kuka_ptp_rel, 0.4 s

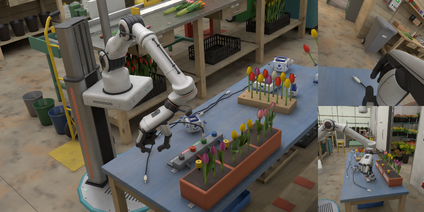R joints 31 45 75 -70 93 100, 519 -465 109, -4 -12 -99, -79 -61 10, 11, tips 24 43 155, 25 90 157, 9 61 105, -14 57 93, -30 56 84. Torso joints 517. Base. Camera 1178 -1551 997, -43 77 -47, 89 44 -11

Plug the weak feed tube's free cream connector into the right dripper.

PTP_REL {A1 3.55, A2 5.03, A3 0.43, A4 4.77, A5 -7.58, A6 11.53}
